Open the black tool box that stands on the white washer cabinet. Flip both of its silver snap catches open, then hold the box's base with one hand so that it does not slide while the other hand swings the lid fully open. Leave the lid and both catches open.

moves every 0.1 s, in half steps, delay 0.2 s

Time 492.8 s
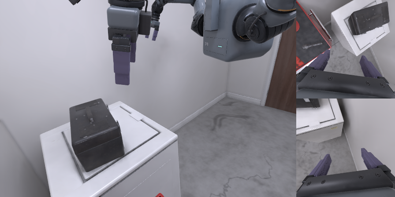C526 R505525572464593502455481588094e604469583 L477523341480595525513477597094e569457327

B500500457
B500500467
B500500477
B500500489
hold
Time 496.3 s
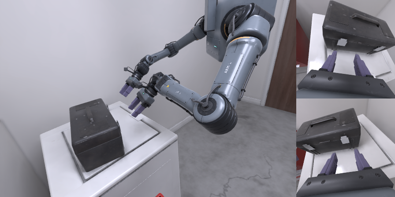C526 R443597471431559457451506587054e539551563 L464600416425564481464486592054e539563341

R482512480506504501500 L499508494486490498500
R495504491
hold
hold
hold
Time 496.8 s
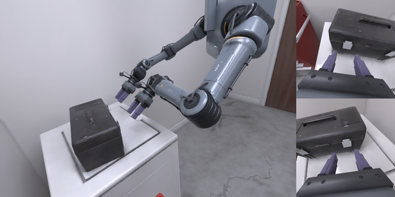C526 R437601463429560463454500589054e532554552 L463601413429560463454500589054e531563348

hold
R484506496502500498500 L484506496500500498500
R469512490502500496500 L469514490502500496500
R458516483503500494500 L458518483505498493500
R452522480505500493500 L452520480505500493500
R448524479505500493500 L450526480503500492500
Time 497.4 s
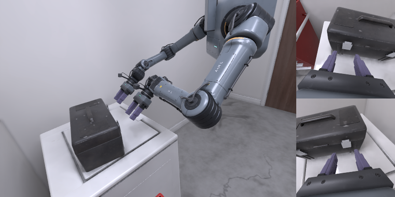C526 R434603462430562464454500589054e530553548 L460603413430561464454500589054e531564349

R450526480505500493500 L450526480503500494500
R466522484 L464522485
R481518490 L479516489
R492510497 L493510495
hold
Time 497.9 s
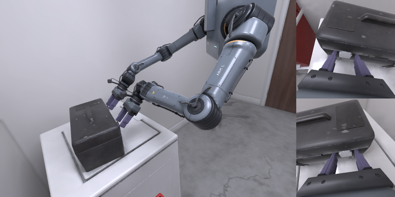C526 R421609457434567466454499589054e522551533 L447609407434567465453500589054e533568352

hold
hold
R500500500500500500482 L500500500500500500482
hold
hold
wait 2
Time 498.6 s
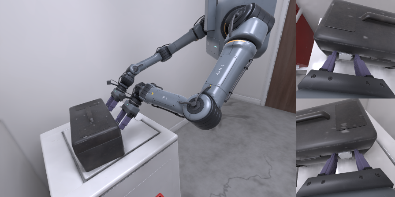C526 R420610457434567466454499589047e522551531 L446611407434567466454500589053e533567352

hold
R500500500498500502496 L500500502
R506502503495500509500 L505502507495500509496
R511506505490500519500 L513506512490500519500
R519512508487500523500 L518512514489500521500
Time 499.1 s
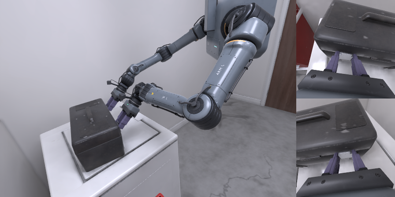C526 R420610457433566465454499589040e522551531 L446611407433566465453500589040e533567351

R525520511489500521500 L524520515489502521500
R527530511492500517500 L525530513492502517500
R523538509492500515506 L521536511492500513506
R515540506495500511500 L511536505495500509500
R506540501497500506500 L504534502497502508500
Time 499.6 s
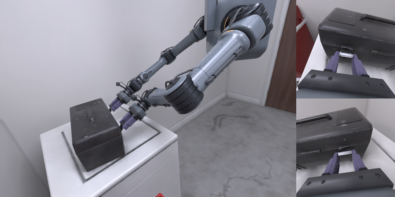C526 R424614459421547460455500589040e530559540 L451615410422547459453500588040e519551353

R499532496500500504500 L498530500497500506500
R497526496500500504500 L496524498498500504500
R497514496 L498512498
R499506496 L498508498
hold
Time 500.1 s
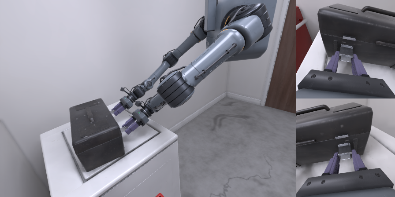C526 R426622460418540458454500589040e533565538 L451622410419540457453500588040e514549360

hold
hold
hold
R500500500500500500500 L500500500500500500500
hold
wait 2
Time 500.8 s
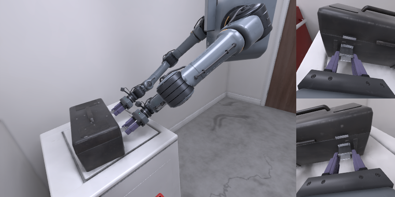C526 R425622460418540458454500589040e533565538 L451622410419540457453500588040e514550361

R500500498500500500514 L500500498500500500514
hold
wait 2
L500500500
hold
R501490504502498498500 L498496500
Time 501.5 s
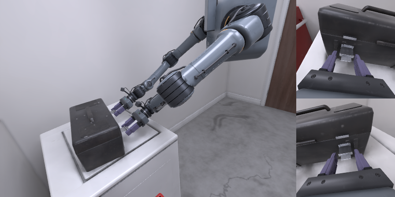C526 R426622460418540458454500589054e533565538 L451622410419540457453500588054e514549361

R509466509505494493500 L496488498500500502500
R506448519505486491500 L492478497498502504500
R490452531505476491500 L490472499497502506500
R475466539505470493500 L488470497497500506500
R463482542505468495500 L488468497495498507500
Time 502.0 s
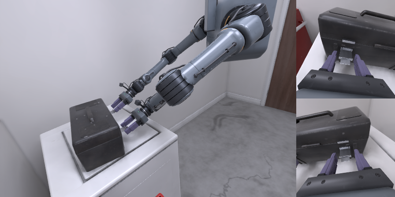C526 R426613464426546451445499584054e532557546 L450618409417537458454500589054e513547360

R454498543502466496500 L489470495495500507500
R451506536502466496500 L485474492497500506500
R454512527502472498500 L481482490498500504500
R463518505500484498500 L481494492
R475522491500494498500 L487502492
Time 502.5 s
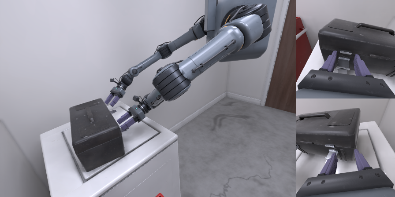C526 R414612474445550433423499564054e522547537 L446611408416531456454500589054e511542359

R489514491502498500500 L497504496
hold
hold
hold
R495504493 L498500498500500500473
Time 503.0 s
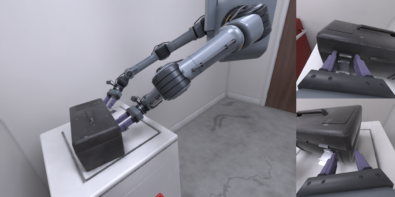C526 R411615473447550432421499561054e518546526 L445611407416531456454500589054e511542359

R491510489
R490512485498500500500e496504433
R489508489e501506428
R489500493502500502500e503508458
R495498495502500500500e503508492
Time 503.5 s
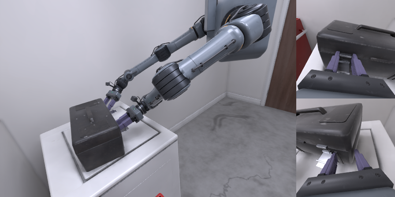C526 R409617471447550431421500561054e518547517 L445611407416531456454500589036e511542359

R499500496e501506504 L498500500
Re502502502 L498498500
R499500496 L496484500502500498500
L496466500505500495500
R499498496 L492446497505500491500
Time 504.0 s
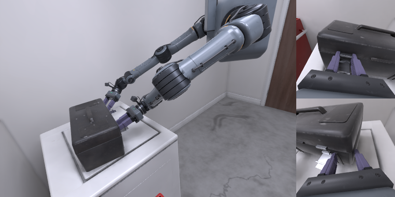C526 R409617470447551432421500561054e518549513 L445611407416531456453500588036e511542359

L486432496505500489500
L483432494505500491500
L481440492505500493500
L487464494
hold
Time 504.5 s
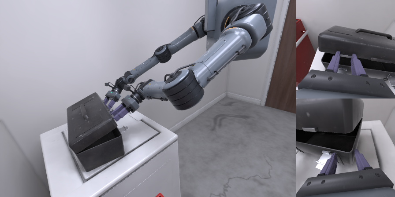C526 R409617470447551432421500561055e518548513 L442594405420543458453500588036e519547348

L496496500
hold
R499498496500500502472
R496488500500506502500
R497474506498512500500
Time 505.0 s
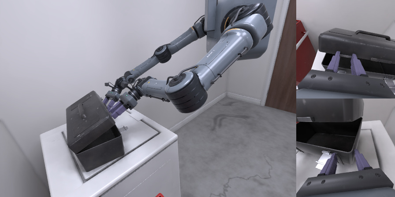C526 R409617470447551432421500561055e518548513 L441593405420543458453500588036e520547347

R497462512498514500500 L498498502
R497454508498518502500 L500498502502502500500
R495452509500528500500 L500498502
R485464510500532500500
R470484498500534500500
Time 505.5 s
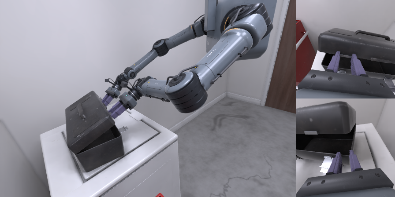C526 R408609471437550440431500572027e517540531 L441593405420544458453500588036e520547347

R460510485500530500500
R450528478500524500500
R456532478500516500500
R470526482
R483516494
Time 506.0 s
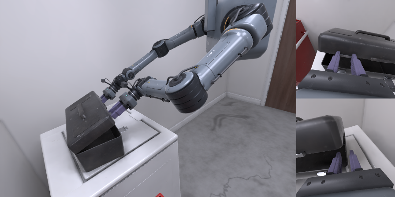C526 R398609469424550459452500588027e516540524 L441593405420544458453500588036e520547347

hold
hold
hold
hold
R500500500500500500473
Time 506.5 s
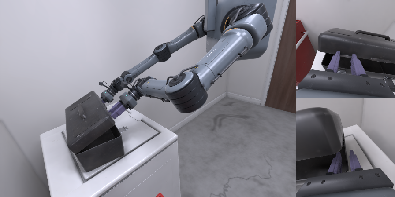C526 R395612468423550460454500589027e517545508 L441593405420544458453500588036e520547347

hold
hold
hold
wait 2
L498494502
L492478499502500496500
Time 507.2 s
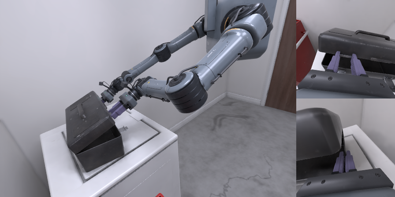C526 R395612468423550460454500589008e517545508 L441593405420544458453500588036e520547347

L484460496505500493500
L475444491505502491500
L467432488507502489500
L460430483507502489500
L454434480507502489500
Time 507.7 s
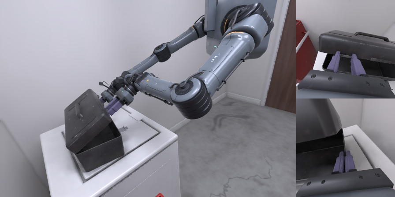C526 R395612468423550460454500589008e517545508 L437583402424551459453500588036e526557348

R500498496500500500500 L450440478505502489500
L449444475505502489500
L443448473507502489500
L439452472507502489500
L437460470507502489500
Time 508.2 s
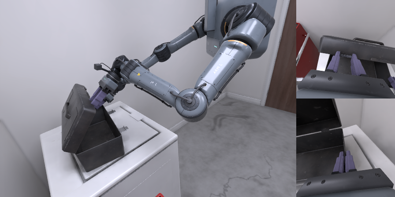C526 R395612468423550460454499589008e517545508 L426569396431562463453500588036e526565359

L435464470507502489500
L432470467507502489500
L430476467507502489500
L430482467505502489500
L430488467505500491500
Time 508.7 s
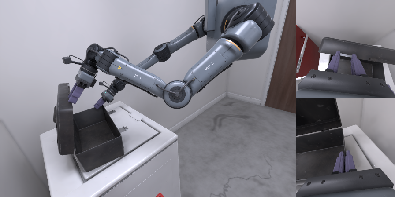C526 R395612468423550461454499589008e517545508 L408560387440574468453500588036e515558373

L435494470505500491500e461422519
L443500473505500491500e467422522
L450498478503500494500
L460500481502500496500
L468500486502500496500
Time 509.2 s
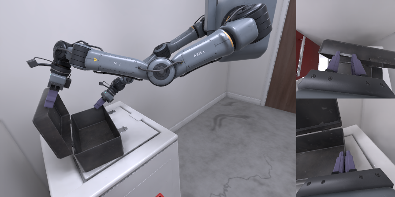C526 R395612468423550461454499589008e517545509 L391559378450583474453500588036e504537379

L477498489
L488496497500500500500
hold
L498494500
hold
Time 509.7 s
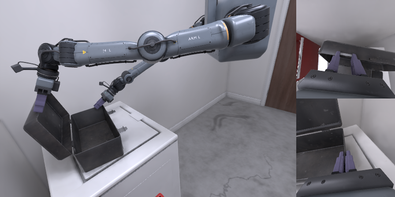C526 R395612468423550460454500589008e517545509 L384560375454585476454500589036e499517385

hold
R500498496500500500540 L494498497500500502540
R500498496500500500540 L494498497500500502540
R499498496500500500540 L496496500500498502540
R498498498500500500540 L498496500500498500540
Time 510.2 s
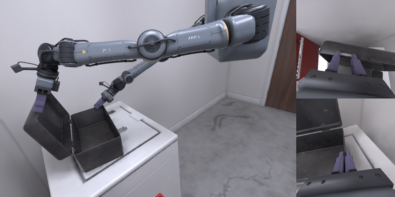C526 R395612468423550461454499589008e517545509 L384560375453585476454500589036e499517385

R500498498500498500540 L502500500500500500540
R504498502500500500540 L506494503
R513492508500500500540 L519490508
R520482515500500500540 L532478518498500502500e512564469
R526474519500500500540 L544480522498500504500e520582470
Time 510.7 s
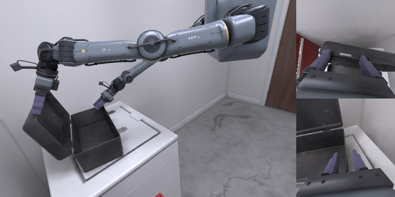C526 R395612468423550460454499589048e516544511 L384559375453585475453500588094e500519384

R530472518500500500526 L554490521495500507500e529596475
R534472518500500498500 L562498524495500509500
R537470523 L571500527492500513500
R539464527500498498500 L579502532492500515500
R541464529502498496500 L583504533492500515500
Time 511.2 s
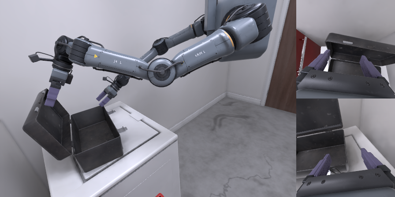C526 R403605472423550461454499589094e516537533 L396554381448581473454500589094e506542377

R540464531503500494500 L583504533492500515500
R538464531501500494500 L583504533490500517500
R538466531503500494500 L580506534490500515500
R533472526 L569506529492500513500
R526476519500500496500 L554502523495500509500
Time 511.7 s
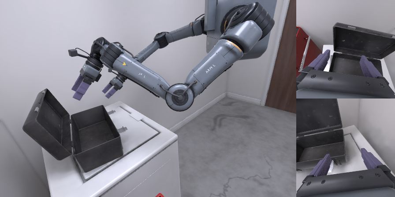C526 R414595480425553461454500589094e521528551 L419554389435568466454500589094e520563371

R515486512 L531502512497500506500
hold
hold
hold
hold
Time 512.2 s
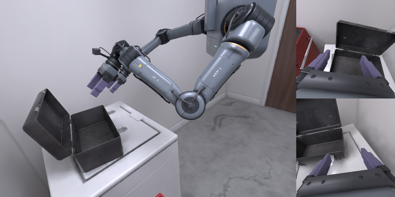C526 R420590485426556462454500589094e524524559 L431555394430561464454500589094e526568365

R500500500
hold
hold
hold
hold
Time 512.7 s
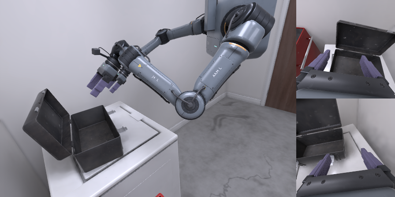C526 R420590485426556462454500589094e524524559 L431555394430562464454500589094e526568365

hold
hold
hold
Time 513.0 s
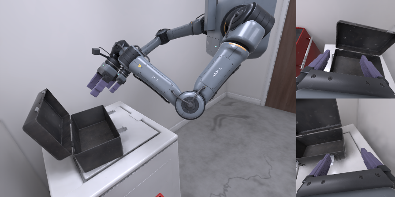C526 R420590485426556462454500589094e524524559 L431555394430562464454500589094e526568365

hold
hold
hold
hold
hold
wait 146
done
